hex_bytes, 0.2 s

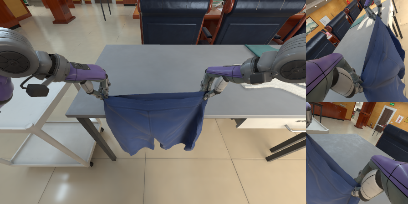R 172 295 292, -22 98 -2, -42 -7 91, 0, tips 14 38 124, 22 49 125, 3 48 126, -12 47 122. L -169 295 290, 1 100 10, -76 7 -65, 0, tips 15 -41 124, 22 -51 126, 5 -49 126, -12 -47 122. Base. Head 0 49. Camera 1206, 0 75 66, 100 0 0

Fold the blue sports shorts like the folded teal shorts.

7678D58E082F7E383AFEC8008008008008008008008008008008008007507709057CD842793FFF800800800800800800800800800800800800800800800800800
